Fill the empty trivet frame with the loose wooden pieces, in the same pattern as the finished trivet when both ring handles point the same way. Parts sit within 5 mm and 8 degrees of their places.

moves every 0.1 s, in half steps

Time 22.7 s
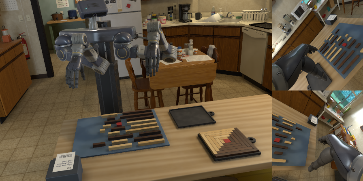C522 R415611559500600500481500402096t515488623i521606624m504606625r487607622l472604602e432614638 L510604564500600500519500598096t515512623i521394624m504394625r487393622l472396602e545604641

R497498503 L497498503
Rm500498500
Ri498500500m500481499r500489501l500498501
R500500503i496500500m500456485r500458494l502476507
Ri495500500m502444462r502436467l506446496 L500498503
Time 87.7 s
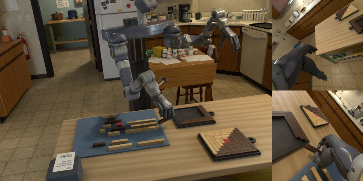C522 R529661533503600503565500424004t518533607i519559608m506543567r490541560l478541554e479652606 L641605650500600500458500591096t515512623i521394624m504394625r487393622l472396602e623604732

R575496551501448499500
R575498551500448497500
R575498551500448497500
R574500554501448499500
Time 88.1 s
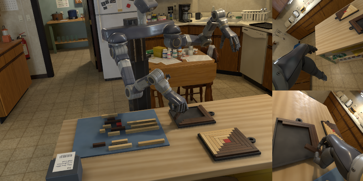C522 R546660544502600505590500456004t518533607i519559608m506543567r490541560l478541554e484649605 L641605650500600500458500591096t515512623i521394624m504394625r487393622l472396602e623604732

R576502552501448499500
R575506551501448499500
R569506548501452499500
R562506543499456499500
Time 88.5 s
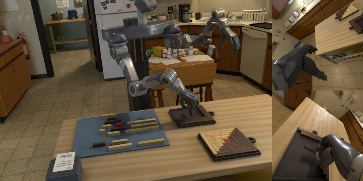C522 R563662556500600506600501494004t518533607i519559608m506543567r490541560l478541554e491644603 L641605650500600500458500591096t515512623i521394624m504394625r487393622l472396602e623604732

R548508534499466499500
R532510525501476499500
R515506513501488499500
hold
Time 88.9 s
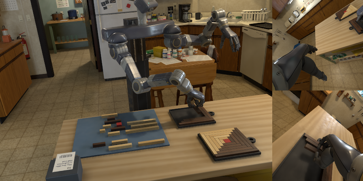C522 R571664561499600506599500514004t518533607i519559608m506543567r490541560l478541554e496640602 L641605650500600500458500591096t515512623i521394624m504394625r487393622l472396602e623604732

hold
hold
hold
R513512502499504499500
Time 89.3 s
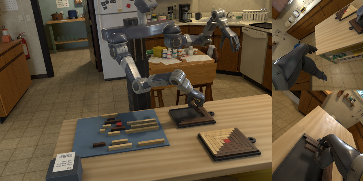C522 R571664561499600506599500514004t518533607i519559608m506543567r490541560l478541554e496640602 L641605650500600500458500591096t515512623i521394624m504394625r487393622l472396602e623604732

R525526501497506500500
R520528501
R507522499
R501516499
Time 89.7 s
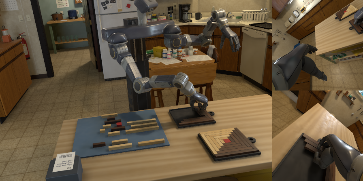C522 R575669561499600505599500511004t518533607i519559608m506543567r490541560l478541554e497640603 L641605650500600500458500591096t515512623i521394624m504394625r487393622l472396602e623604732

R504508499
R506502497
R504500496t500502499i500497499r500501499
Rt500501500i500499500r500500499
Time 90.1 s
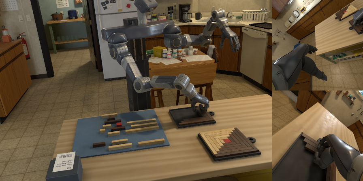C522 R577671560499600505599500511004t518532607i519559608m506543567r490541560l478541554e498639603 L641604650500600500458500591096t515512623i521394624m504394625r487393622l472396602e623604732

Rt500499500i500501500r500499500
Rt500498500i500503500r500500501
Rt500496500i500504500
Rt500497500i500505501
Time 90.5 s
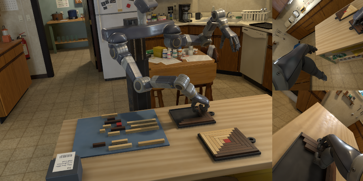C522 R577671560499600505599500511007t518530607i519560607m506543567r490541560l478540554e498639603 L641605650500600500458500591096t515512623i521394624m504394625r487393622l472396602e623604732

hold
Ri499503501
hold
Ri499502501
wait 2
R499490501
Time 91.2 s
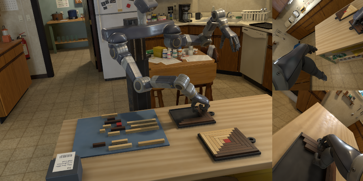C522 R577671560499600505599500511010t518529607i518564608m506543567r490541560l478540554e498639603 L641605650500600500458500591096t515512623i521394624m504394625r487393622l472396602e623604732

R494480500500502500500i500502501
R472478499500510500500i500501500m500500502r500499501l500500502
R441482498500520500500i500500499m500500505r500499503
R405484495500532500500m500500506r500499504l500500503
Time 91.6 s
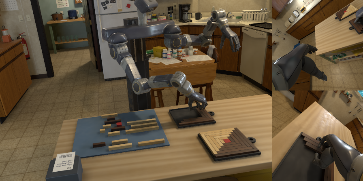C522 R571667560500600505600500503011t518528607i518565609m506543569r490540561l478540555e494643604 L641605650499600500458500591096t515512623i521394624m504394625r487393622l472396602e623604732

R380486494500542500500m500500505r500500504
R371488494500546500500r500500502
R370488492500546500500r500500502l500500501
R372490491501546501500m500500501l500500501
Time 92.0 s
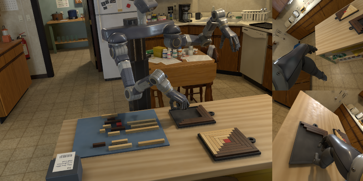C522 R544664557502600504595499470011t518528607i518565608m506543573r490540565l478540557e480656612 L640604650500600500458500591096t515512623i521394624m504394625r487393622l472396602e623604732

R372492491501546501500
R370494492501546501500
R370496492501544501500l501499501
R370498492501544501500
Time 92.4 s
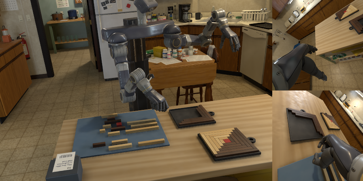C522 R516663555503600503579499439011t518528607i518565608m506543574r490540566l478540558e471663620 L641605650500600500458500591096t515512623i521394624m504394625r487393622l472396602e623604732

R370498492501546501500
R370500492500546503500l500499501
R372502491499546501500
R372502491500546500500
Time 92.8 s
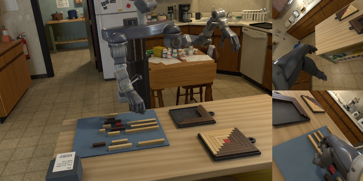C522 R487663553504600502553499415011t518528607i518565608m506543574r490540566l478539559e465666627 L641605650500600500458500591096t515512623i521394624m504394625r487393622l472396602e623604732

R372504491501544501500
R379506493501542501500
R391508495500538500500
R415508497499530501500
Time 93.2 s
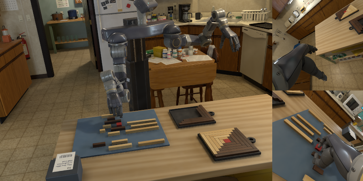C522 R461664551505600501523500403011t518528607i518565608m506543574r490540566l478539560e462667628 L641605650500600500458500591096t515512623i521394624m504394625r487393622l472396602e623604732

R441508498499522501500
R469506499
hold
R499500501501500501500
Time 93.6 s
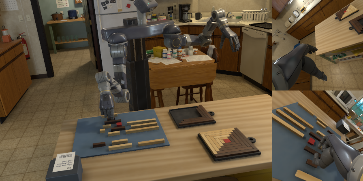C522 R453665551505600500513499401011t518528607i518565608m506543574r490540566l478539560e461667629 L641604650500600500458500591096t515512623i521394624m504394625r487393622l472396602e623604732

hold
hold
R501512499500502500500
R501526499
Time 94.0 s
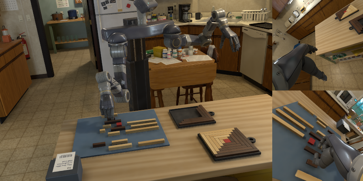C522 R453666550504600500512500401011t518528607i518565608m506543574r490540566l478539560e462667629 L641604650500600500458500591096t515512623i521394624m504394625r487393622l472396602e623604732

R501526501
R499518501
R499512501
R499506501
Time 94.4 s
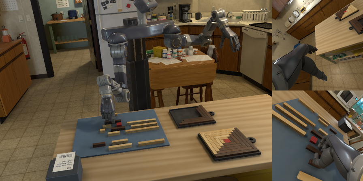C522 R454671550504600501512500401011t518528607i518565608m506543574r490540566l478539560e462668633 L641604650500600500458500591096t515512623i521394624m504394625r487393622l472396602e623604732

R499502501
hold
Rt499505500i500495500
hold
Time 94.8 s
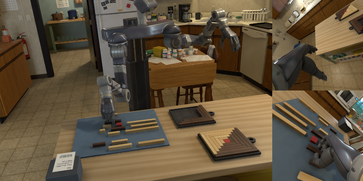C522 R454671550504600501512500401008t518531607i518563608m506543574r490540566l478539560e462668633 L641605650500600500458500591096t515512623i521394624m504394625r487393622l472396602e623604732

Ri501495500
Ri501495500
Rt500501500i500495500
Rt501498499i500499499
Rt501501498i501498498m500500498r500501498l501501498
